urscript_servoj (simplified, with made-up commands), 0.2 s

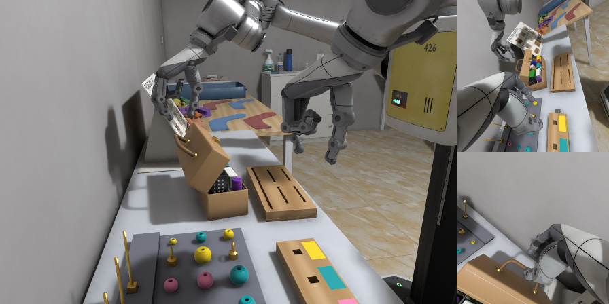R joints 104 41 -92 102 69 -66 85, 705 12 219, 0 0 -100, 99 12 0, 29, tips 15 27 134, 25 73 135, 7 73 135, -11 44 70. L joints 89 98 -80 133 112 -46 -10, 504 288 204, 1 0 -100, -50 86 0, 27, tips 14 -21 135, 16 -80 136, 7 -47 80, -11 -43 71. Torso joints 627. Base. Camera 698 730 354, -13 -94 -31, -99 15 -3
right: servoj([1.8224, 0.7158, -1.6001, 1.7761, 1.1963, -1.1514, 1.4758])
right: rq_move(183)
right: set_thumb([0.015, 0.027, 0.134])
right: set_index([0.025, 0.073, 0.135])
right: set_middle([0.007, 0.073, 0.135])
right: set_ring([-0.011, 0.044, 0.070])
left: servoj([1.5524, 1.7136, -1.4028, 2.3217, 1.9546, -0.8025, -0.1819])
left: rq_move(190)
left: set_thumb([0.014, -0.021, 0.135])
left: set_index([0.016, -0.080, 0.136])
left: set_middle([0.007, -0.047, 0.080])
left: set_ring([-0.011, -0.043, 0.071])
set_torso([0.627])
set_base([0.000, 0.000, 0.0000])

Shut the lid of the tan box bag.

right: servoj([1.7908, 0.6815, -1.5944, 1.6455, 1.3251, -1.1401, 1.3326])
right: rq_move(187)
right: set_thumb([0.015, 0.029, 0.134])
right: set_ring([-0.011, 0.043, 0.071])
left: servoj([1.5527, 1.7151, -1.4023, 2.3228, 1.9559, -0.8027, -0.1822])
set_base([0.000, 0.000, -0.0004])
